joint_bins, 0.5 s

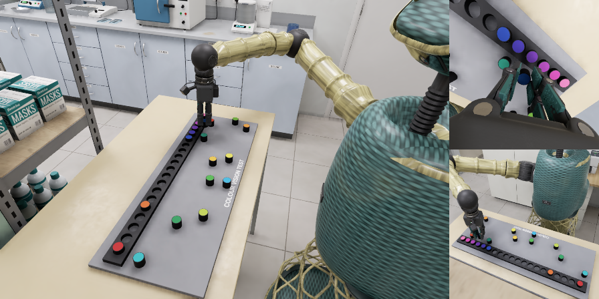R joints 111 53 82 116 105 93 38, 648 -209 939, 0 0 -100, 41 -91 0, 23. Torso joints 473. Camera 315 646 1486, 22 -77 -60, -95 -31 4

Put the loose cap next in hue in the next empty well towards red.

125 106 132 118 130 126 66 0 128
